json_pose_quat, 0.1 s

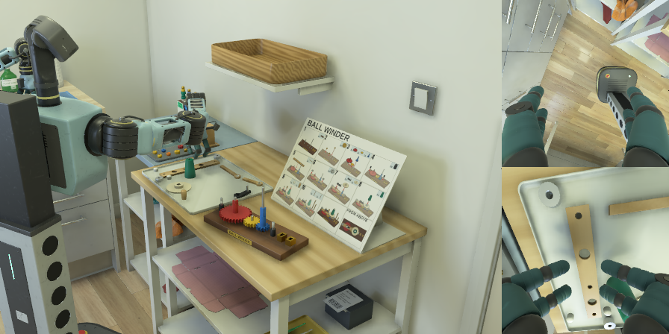R 604 -122 846, -1 0 -100, -58 -81 0, 36, tips 19 -26 110, 19 26 110, -19 26 110, -19 -26 110. L 302 371 1046, 0 0 -100, 0 -100 0, 112, tips 19 66 131, 19 -66 131, -19 -66 131, -19 66 131. Base. Camera -960 -1182 1620, 81 43 -40, 47 -88 0
{"right": {"position": [0.604, -0.122, 0.846], "rotation": [0.000, 0.952, -0.305, -0.005], "gripper": 0.036, "thumb": [0.019, -0.026, 0.110], "index": [0.019, 0.026, 0.110], "middle": [-0.019, 0.026, 0.110], "ring": [-0.019, -0.026, 0.110]}, "left": {"position": [0.302, 0.371, 1.046], "rotation": [0.000, 1.000, 0.000, 0.000], "gripper": 0.112, "thumb": [0.019, 0.066, 0.131], "index": [0.019, -0.066, 0.131], "middle": [-0.019, -0.066, 0.131], "ring": [-0.019, 0.066, 0.131]}, "base": [0.000, 0.000, 0.000]}

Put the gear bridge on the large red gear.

{"right": {"position": [0.597, -0.121, 0.819], "rotation": [0.002, 0.970, -0.241, 0.002]}}
